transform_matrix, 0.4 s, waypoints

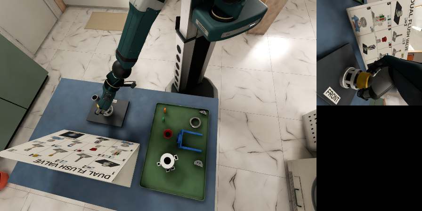R 166 -699 945, -41 -47 -78, 77 -64 -2, 53, tips 16 11 125, 21 80 126, 4 79 126. Base. Camera 562 -524 1582, -39 10 -91, 41 91 -7
matrix: 0.497 0.766 -0.408 0.166 0.607 -0.642 -0.467 -0.699 -0.620 -0.016 -0.784 0.945; gripper: 0.053; thumb: 0.016 0.011 0.125; index: 0.021 0.080 0.126; middle: 0.004 0.079 0.126
base: 0.000 0.000 0.000

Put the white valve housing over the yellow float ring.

matrix: 0.496 0.766 -0.408 0.166 0.608 -0.642 -0.467 -0.699 -0.620 -0.016 -0.784 0.955; gripper: 0.061; thumb: 0.016 0.009 0.125; index: 0.021 0.086 0.126; middle: 0.004 0.085 0.126
